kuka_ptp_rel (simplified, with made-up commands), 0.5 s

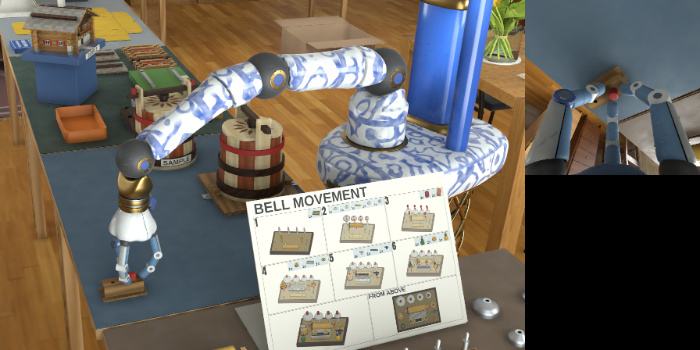R joints 7 76 6 40 -7 60 -97, 716 -59 44, 7 -1 -100, -7 100 -2, 27, tips 0 -21 147, 19 11 147, -19 11 147. Torso joints 579. Base. Camera 1380 1038 899, -61 -66 -44, -75 66 4

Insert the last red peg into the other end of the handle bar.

PTP_REL {A1 0.00, A2 0.02, A3 0.00, A4 -0.05, A5 0.00, A6 0.03, A7 -0.01}
GRIP(10.9)
SET_thumb({thumb_x 0.0, thumb_y 9.2, thumb_z 0.0})
SET_index({index_x -8.0, index_y -4.5, index_z 0.0})
SET_middle({middle_x 6.7, middle_y -4.1, middle_z -0.3})
